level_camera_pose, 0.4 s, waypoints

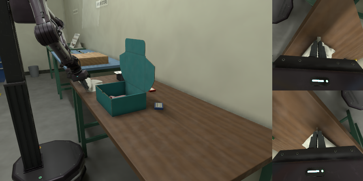R -350 405 1232, 34 92 19, -93 28 25, 2. L -471 406 1456, 34 92 18, 39 -32 87, 3. Base. Camera 446, 0 33 94, 100 0 0
R413601558534592519407528525002 L382601614534592518539468587003 B500500500

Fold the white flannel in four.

R410605556534592519408529525012 L379605612533593518539470587009 B500499500
